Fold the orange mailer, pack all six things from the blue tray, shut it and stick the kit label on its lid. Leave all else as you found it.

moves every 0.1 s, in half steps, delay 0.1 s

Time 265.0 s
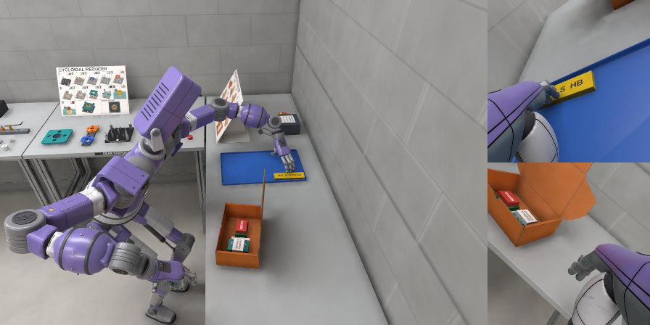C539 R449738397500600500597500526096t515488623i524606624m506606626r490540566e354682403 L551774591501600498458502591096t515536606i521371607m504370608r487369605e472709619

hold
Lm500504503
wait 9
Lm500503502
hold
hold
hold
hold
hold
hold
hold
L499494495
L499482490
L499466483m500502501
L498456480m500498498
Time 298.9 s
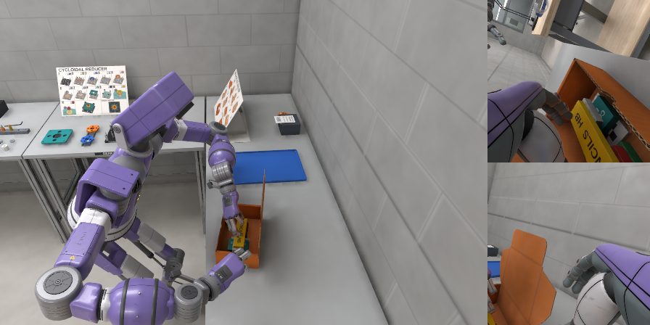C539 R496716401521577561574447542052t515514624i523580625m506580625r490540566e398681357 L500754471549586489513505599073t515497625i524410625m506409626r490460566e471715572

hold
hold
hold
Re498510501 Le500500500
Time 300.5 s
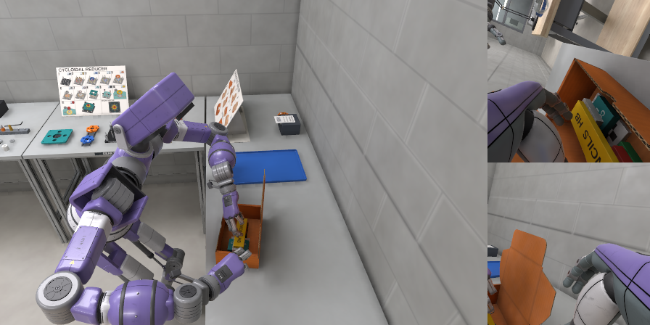C539 R496716401521576561574447541052t515514624i523580625m506580625r490540566e397686357 L500754471549586489513505599073t515497625i524410625m506409626r490460566e471716573

hold
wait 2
R503502497497502499500
R507508491494506500500
R515514482489510500500
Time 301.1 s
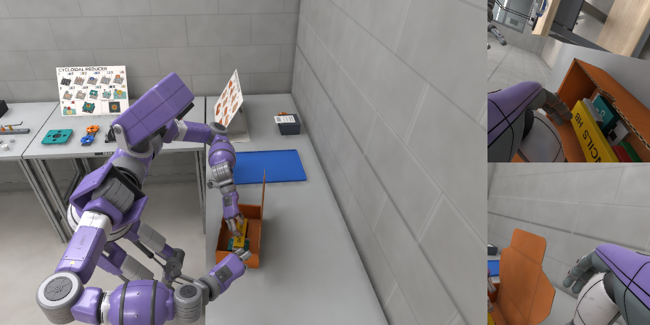C539 R497717400522578559574447541052t515514624i523580625m506580625r490540566e397686357 L500754471549586489513505599073t515497625i524410625m506409626r490460566e471716572

R522520473487516499500
R529524464482520498500
R535528455478526498500
R539526445474530493500
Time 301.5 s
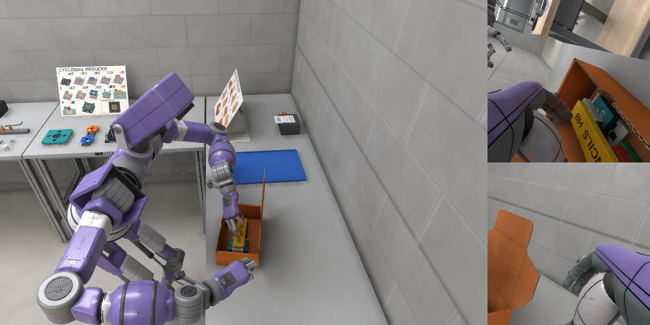C539 R503722393530584545579451537052t515514624i523580625m506580625r490540566e397686357 L500754471549586489513505599073t515497625i524410625m506409626r490460566e471716572

R544520435470532488500
R548514427468534482500
R550502422466534476500
R549486424465532470500
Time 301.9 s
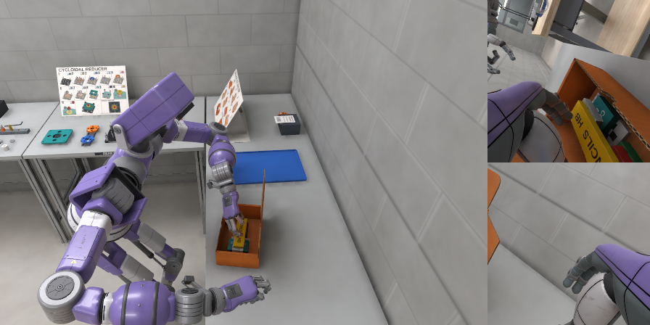C539 R513725377548586518581449529052t515514624i523580625m506580625r490540566e398685357 L500754471549586489513505599073t515497625i524410625m506409626r490460566e471716572

R546470429465528464500
R547454436467524457500
R541438451471518451500
R536426470476508447500
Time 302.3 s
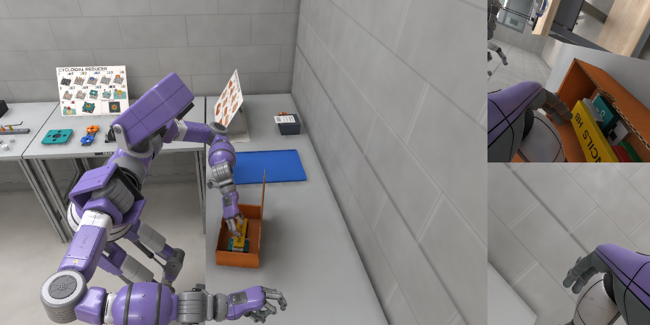C539 R523715363571569490569433529052t515514624i523580625m506580625r490540566e400684357 L500754471549586489513505599073t515497625i524410625m506409626r490460566e471716572

R530420493482496445500
R524420519491482448500
R517432541505472456500
R511448558515460467500e539496501
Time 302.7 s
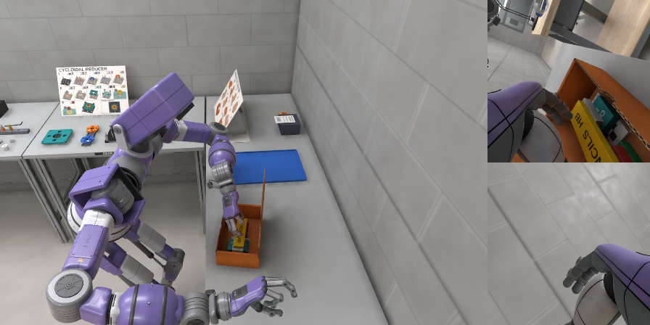C539 R529698366592539494538416538052t515514624i523580625m506580625r490540566e404683357 L500754471549586489513505599073t515497625i524410625m506409626r490460566e471716572

R507468564522452479500e539510501 Le500504500
R500488562525450493500e538516505
R494504564531446503500e538518505
R491518563530446512500e536520506
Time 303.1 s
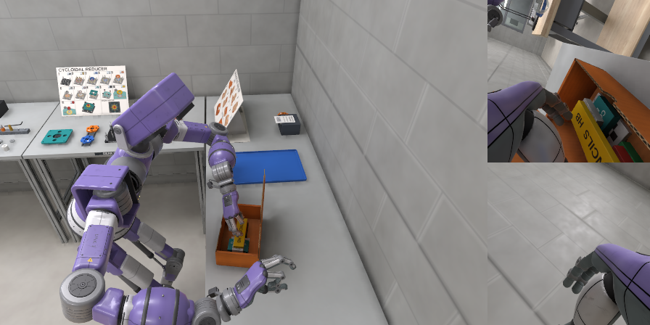C539 R529694380590529532519407532052t515514624i523580625m506580625r490540566e412685357 L500754471549586489513505599073t515497625i524410625m506409626r490460566e471716572

R487524552528450517500e534524506
R481530546525452523500e528524507
R477538541524454530500e528524507
R477538536520460531500e522524507
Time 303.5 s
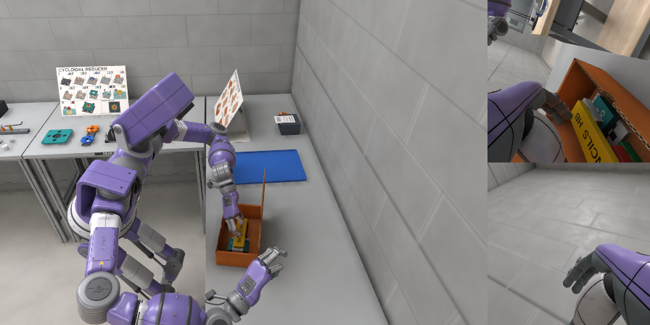C539 R524700391569533565524406522052t515514624i523580625m506580625r490540566e418689359 L500754471549587489513505599073t515497625i524410625m506409626r490460566e471716572

R475542531518462532500e520526508
R473544525514466533500e517524506
R475540520512470532500e511520507
R476538515511474530500e511522507
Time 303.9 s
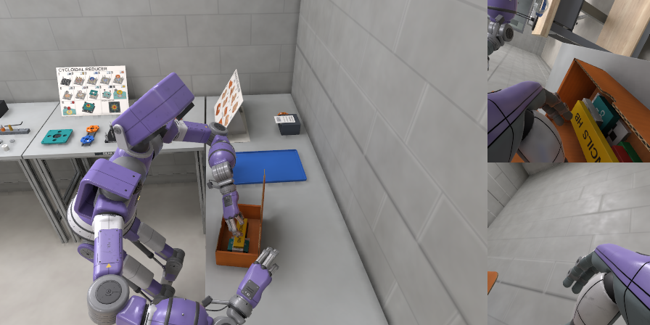C539 R518709398542538583540411520052t515514624i523580625m506580625r490540566e421694360 L500754471549587489513505599073t515497625i524410625m506409626r490460566e471716572

R480532510510480526500e507520506
R481530507506484523500e506516504
R487522505504488518500e501510504
R491516505502490512500e501506504
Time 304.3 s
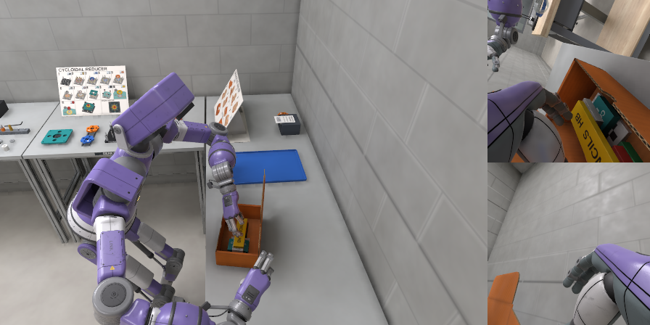C539 R514715400525538589552417521052t515514624i523580625m506580625r490540566e423698361 L500754471549586489513505599073t515497625i524410625m506409626r490460566e471716572

R494508502e501506502
R498502501501498502500
hold
hold
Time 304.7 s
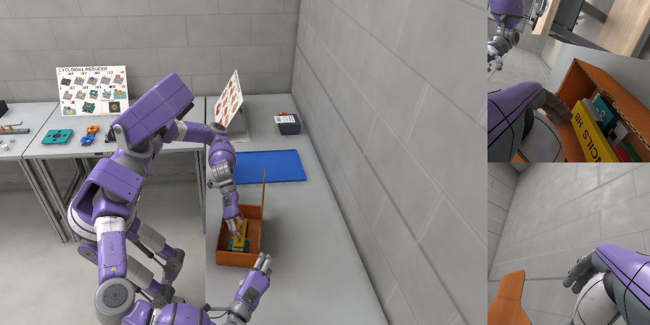C539 R513716400522539590554419522052t515514624i523580625m506580625r490540566e423699361 L500754471549586489513505599073t515497625i524410625m506409626r490460566e471716572

R501500519 L500508500
R505500541 L500516500
R507500559501500502500 L500522500
R509500569 L500522500
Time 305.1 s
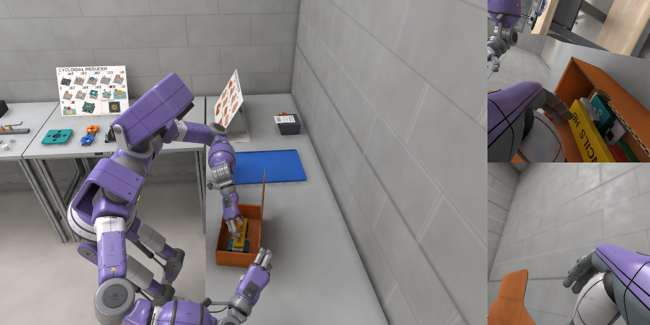C539 R514716407522539590554419522052t515514624i523580625m506580625r490540566e423699361 L500757471549587490513504599073t515497625i524410625m506409626r490460566e470717572

R508500567 L499520498
R506500557498500501500 L500516500
R504500533 L500512500
hold
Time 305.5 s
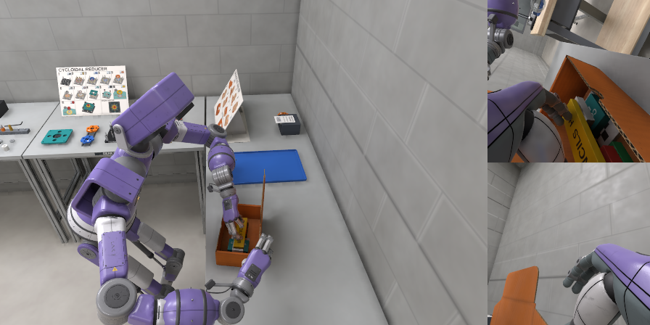C539 R515716419521539589555420522052t515514624i523580625m506580625r490540566e424700362 L499759470549586489514505599073t514498624i522410625m506409626r490460566e469719572

Lt501499500i502499500
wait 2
Lt502498500i503499501
R502500499
hold
L501512502i503498500
R502502499
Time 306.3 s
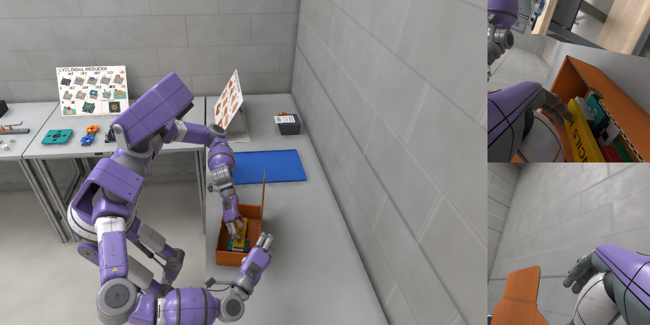C539 R515716419521539589555420522052t515514624i523580625m506580625r490540566e424700362 L500759470549586488514506599073t514497624i523410626m506409626r490460566e469719573

Lt503498501
L500512500
R504500511
R505500532
R507500553 Lt502499500m500501500
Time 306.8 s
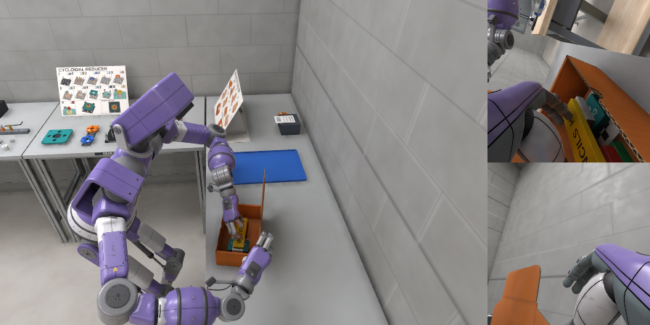C539 R515716422521539589555420522052t515514624i523580625m506580625r490540566e425701362 L500759470550586488514506599073t515497625i523410626m506409626r490460566e469719573

R508500567501500502500 Lt501492500i501502500m500504499r500500499
R510500573 Lt501486500i500506500m500507499r500500497
R510500573 Lt501483500i500508500m500508499
R508500567500502496500 Lt501491500i501506500m500503500r500500497
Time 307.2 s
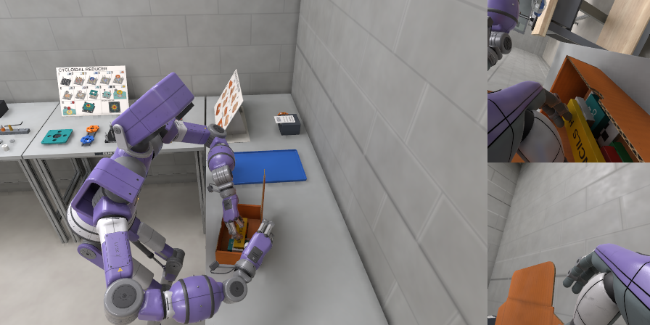C539 R517716436521539590556420522052t515514624i523580625m506580625r490540566e428704364 L499759470549586488514506599059t514487625i522411625m506416625r490459563e469719572

R508500561499502492500 Lt501500500i501503500m500498500r500500497
R503498548497500475500e518520515 Lt501505500i501502500m500496500
R497496527492498454500 Lt501507500i501501500m500496500r500500497
R489498510488498438500 Lt502507500i502500500m500497500r500499498
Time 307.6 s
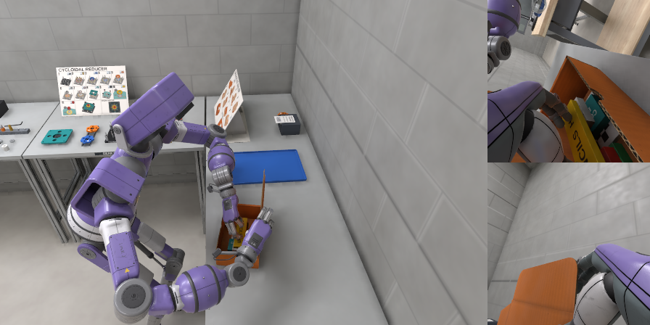C539 R518716446528537589541412524052t515513624i523581625m506580625r490540566e432708367 L499759470549586488514506599060t513487625i522411625m506414625r490459560e469719572

R483500506485498431500 Lt502507500m500497501r500499500
R479502508482500430500 Li502499501
R480504510480500429500t494501500 Lt502505500r500500503
R480506510477502432500t490502500i502499500
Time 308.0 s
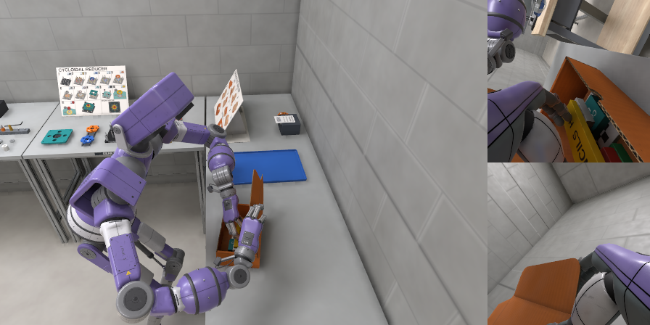C539 R514715447544530585496406535053t524512624i522581625m506580625r490540566e431713369 L500759470550586488514506599066t513492624i522411626m507411625r490459560e469719572

R485510510474506435500t488502500 Lr500501503
R485512512471510434500t486502500i502499501 Lt502503500
R487514511469512433500t485502499 Lm500499500
R489516510469514435500t485502499 Lr500500501
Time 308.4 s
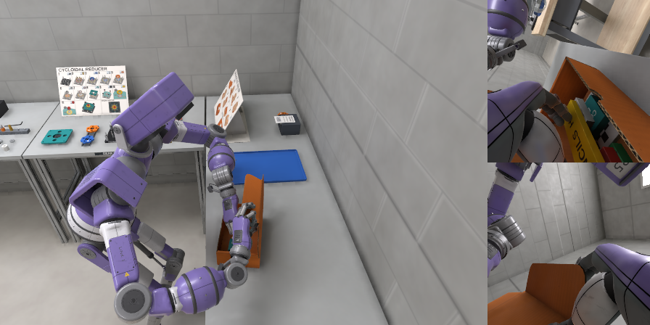C539 R511717449560522577460425553051t520515625i523581626m506580625r490540566e428714369 L500759470550586488513506599069t513494624i522411626m507410625r490460563e469719572

R490520512469518435500t486500499i502499500
R492522512472520431500t488498499e478510498
R495524508476520430500t492496499
R498526507481520430500t496495500i502500500
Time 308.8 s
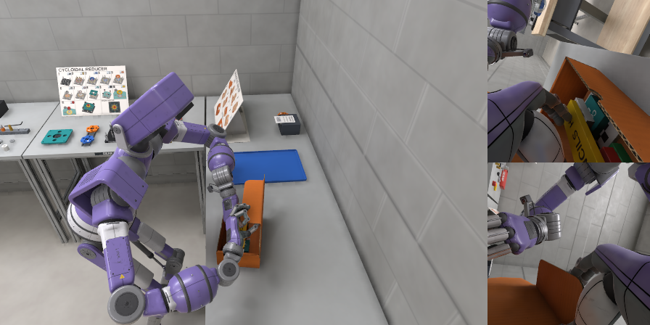C539 R509720450576502565441460570048t507517623i523579626m506580625r490540566e424717368 L500759470550586488513506599070t513495624i522411626m507410625r490459564e469719572

R499528509483520432500t500494500 Lr500500501
R501526508485518437500t502495501
R504522505488514449500t503496500
R504514500492508467500t503497500i502502499
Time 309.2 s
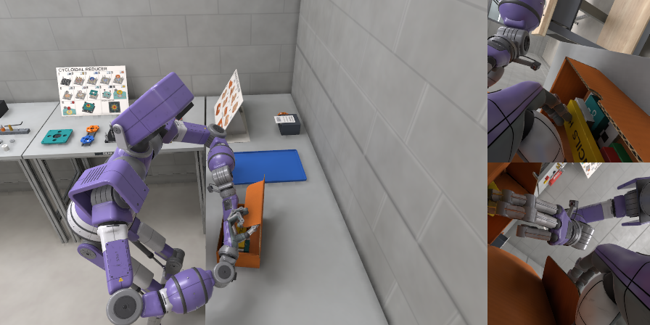C539 R509723451578474556440494580051t510513624i523578626m506580625r490540566e421725372 L500759470550586488513506599070t513495624i522411626m507410625r490459565e469719572

R504508500498504488500t503497500
R504500494504498516500t502497501
R503492486512488545500t503497501i502503500
R506482476521480569500t503498501
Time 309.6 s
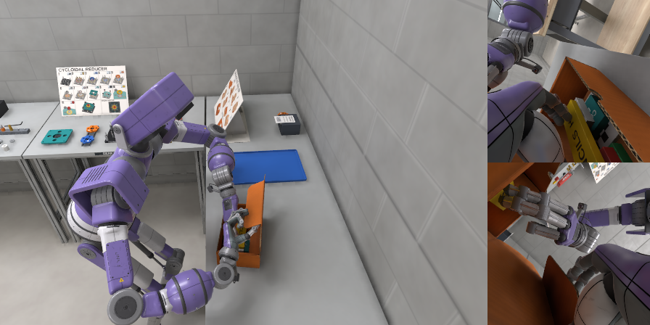C539 R509723450579477557439488578054t513512624i525581625m506580625r490540566e421724372 L500759470550586488513506599070t513495624i522411626m507410625r490459565e469719572

R509478471527476586500
R510474469530476591500t501501500m500499500
R509474467531474595500t501511499i499494500m500495499r500500498
R512474464530474593500t501522497i498489500m500490498r500500497
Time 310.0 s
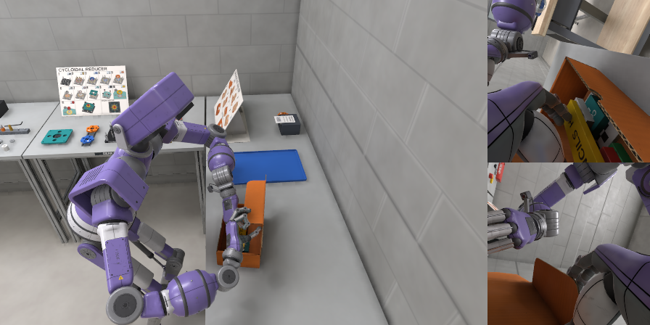C539 R510719445571513570452437560053t515513625i525583625m506579625r490540566e424716368 L500759470550586488513506599070t513495624i522411626m507410625r490459565e469719572

R511478462528476588500t502525495i498487499m500489497r500500497
R508482448525482574500t499493500i499501500m500505501r500500501
R504488430520488554500t499484502i500506501
R503496409515494539500i500508501
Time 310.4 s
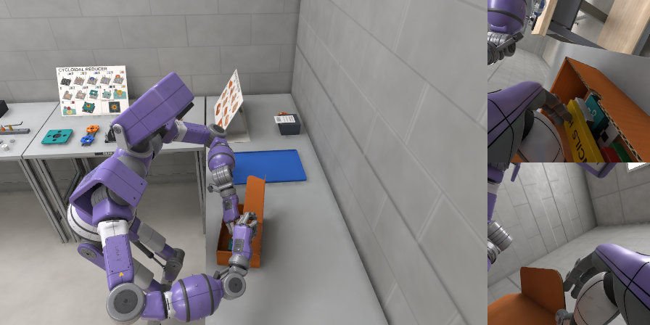C539 R511716434548531582486410542042t515521624i523578625m506577625r490540565e425709365 L500759470549586488514506599070t513495624i522411626m507410625r490459565e469719572

R502504401509498531500r500500501
R509524409500498523500
R522554432489498517500
R534580453481496513500i500499500
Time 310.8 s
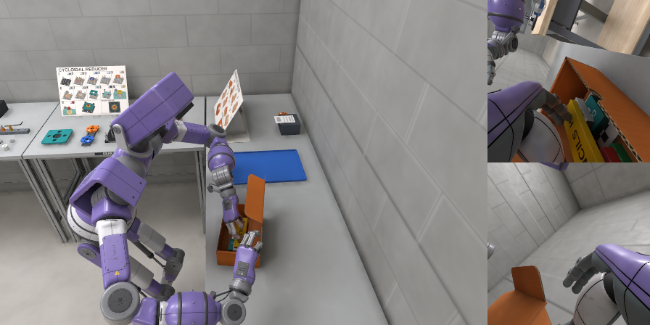C539 R512721416541538583502409541052t515514625i523581626m506580625r490540566e426707365 L500759470550586488513506599070t513495624i522411626m507410625r490459565e469719572

R538596465476496511500e559518527
R535592479477496508500
R528578496479496506500
R514554520484498504500
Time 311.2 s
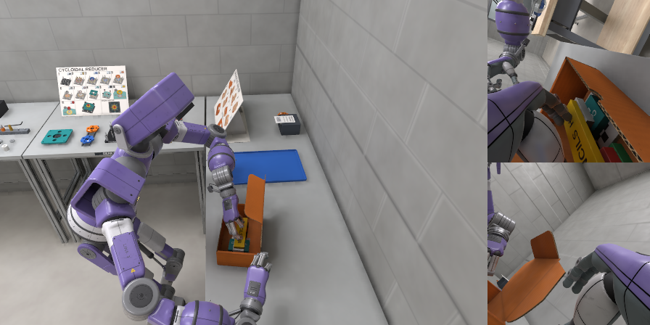C539 R519740411535553578506416554052t515513625i523580626m506580625r490540566e437711371 L500759470549586488514506599070t513495624i522411626m507410625r490459565e469719572

R496528540
R475510541496506501500
R457502529500510500500
R447502524500514500500i501501500
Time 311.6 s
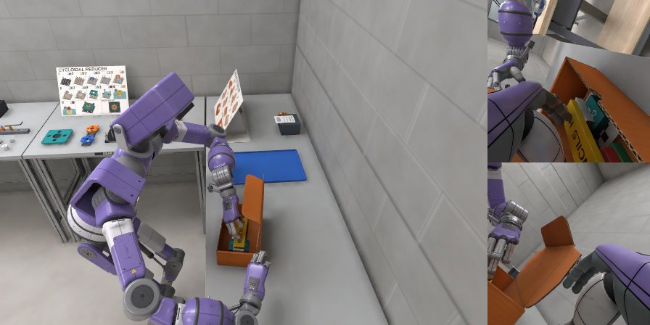C539 R515743418537556574509418557052t515513625i523579626m506580625r490540566e431711368 L500759470549586488514506599070t513495624i522411626m507410625r490459565e469719572

R448502526500516500500
R454500536496520501500i501502500
R459498545488524502500
R469494554481528505500
